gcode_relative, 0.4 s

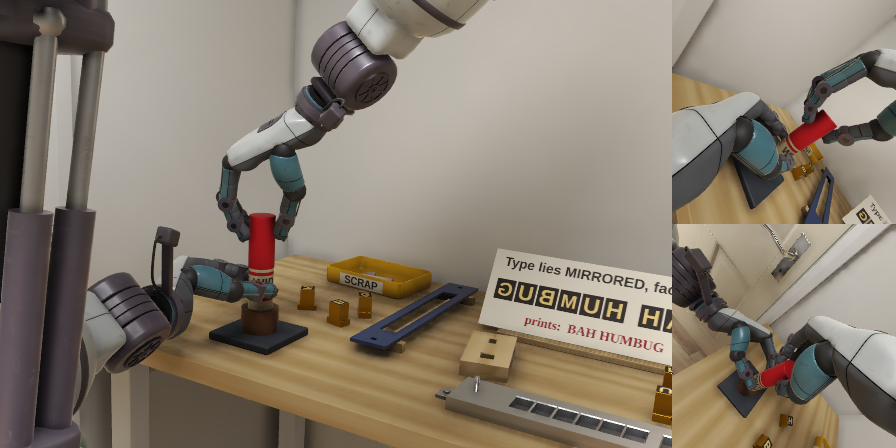R 516 176 158, 21 6 -98, -19 98 2, 25, tips 18 35 152, 34 80 154, 8 79 152. L 510 181 76, 83 -53 -17, -53 -85 1, 26, tips 21 -35 153, 30 -81 155, 6 -82 154. Base. Camera -330 -309 366, 90 40 -20, 41 -91 5

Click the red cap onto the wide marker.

T1 G91 G1 X-0.3 Y-0.7 Z15.8 A0.0 B0.0 C0.0 S10.2
T2 G91 G1 X0.0 Y0.0 Z0.0 A0.0 B0.0 C0.0 S11.3
